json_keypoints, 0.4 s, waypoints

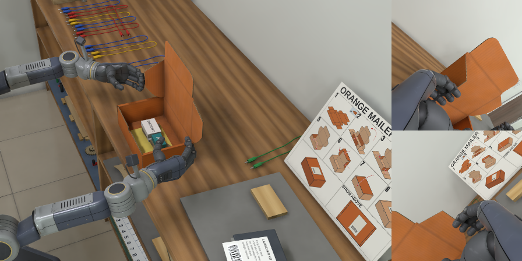R 583 -195 971, 47 88 0, 88 -47 0, 52, tips 15 13 125, 21 80 126, 4 81 126, -12 81 122, -28 83 110. L 561 103 968, 14 -99 0, -99 -14 1, 52, tips 15 -13 124, 21 -80 125, 4 -80 125, -12 -81 121, -27 -83 109. Base. Camera 165 -1164 1925, 34 68 -65, 91 -41 4
{"right": {"points": [527.1, -301.4, 970.6, 551.1, -178.4, 970.7, 615.0, -212.1, 971.1], "thumb": [14.9, 13.3, 124.7], "index": [21.4, 80.4, 126.0], "middle": [4.3, 80.6, 125.6], "ring": [-12.2, 81.1, 121.8], "little": [-27.9, 83.4, 109.5]}, "left": {"points": [545.2, 222.0, 969.0, 525.6, 98.2, 968.7, 597.4, 108.0, 968.2], "thumb": [15.0, -12.7, 124.5], "index": [21.0, -80.2, 125.5], "middle": [4.3, -80.2, 125.4], "ring": [-12.3, -81.2, 121.4], "little": [-26.9, -82.6, 109.5]}, "base": [0.0, 0.0, 0.000]}

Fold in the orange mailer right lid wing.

{"right": {"points": [526.1, -340.4, 966.6, 582.3, -228.3, 966.5, 635.0, -278.2, 966.7], "thumb": [15.1, 12.6, 124.6], "index": [21.4, 80.6, 126.0], "middle": [4.3, 81.0, 125.6], "ring": [-12.2, 81.2, 121.8], "little": [-27.5, 83.0, 108.9]}, "left": {"points": [532.4, 157.8, 940.8, 516.6, 33.4, 940.7, 588.6, 45.7, 940.3], "thumb": [14.9, -12.6, 124.4], "middle": [4.3, -80.8, 125.3], "little": [-26.9, -81.6, 109.3]}, "base": [0.1, 0.0, 0.000]}
